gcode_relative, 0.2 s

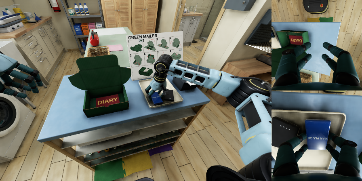R 508 -240 903, 9 0 -100, -5 100 0, 50, tips 18 -32 131, 19 35 131, -19 34 131, -19 -33 131. L 485 275 1100, -1 -27 -96, 0 96 -27, 29, tips 19 23 131, 19 -22 131, -19 -23 131, -19 22 131. Base. Camera 133 -21 1349, 69 -18 -70, -25 -97 0

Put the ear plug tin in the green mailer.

T1 G91 G1 X-0.1 Y7.0 Z33.5 A0.0 B0.0 C0.0 S35.5
T2 G91 G1 X0.1 Y-0.4 Z0.1 A0.0 B0.0 C0.0 S29.5
